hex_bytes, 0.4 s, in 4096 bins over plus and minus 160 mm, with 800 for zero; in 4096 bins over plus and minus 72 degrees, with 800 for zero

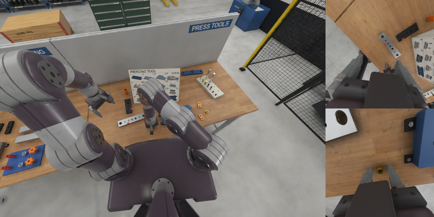R -82 839 313, 0 100 1, 96 0 29, 46. L -330 551 321, 0 100 1, 50 0 86, 94. Base. Camera 863, 0 86 50, 100 0 0

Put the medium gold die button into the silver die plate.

7FC8007FE7FE7FB7F9FE8800800800800800800000800800800
